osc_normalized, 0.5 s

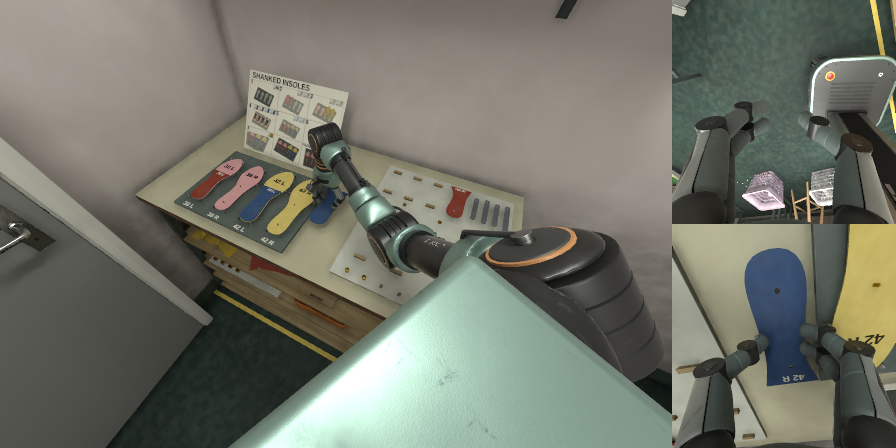R 591 -358 899, 0 0 -100, 94 34 0, 34, tips 0 -26 145, 12 25 147, -12 26 147. L 207 290 774, -3 13 -99, -11 -99 -12, 30, tips 0 24 145, 12 -23 147, -12 -23 147. Base. Head -36 52. Camera 113 -45 1512, 50 -36 -79, -59 -81 0

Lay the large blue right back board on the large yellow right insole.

[0.291, 0.618, -0.011, 0.009, -0.001, -0.001, 0.69, 0.000, 0.000, 0.000, 0.000, 0.000, 0.000, 0.000, 0.000, 0.000, 0.000, 0.003, -0.001, 0.000, 0.000, 0.000, 0.52, 0.000, 0.000, 0.000, 0.000, 0.000, 0.000, 0.000, 0.000, 0.000, 0.000, 0.000, 0.000, 0.000, 0.000]
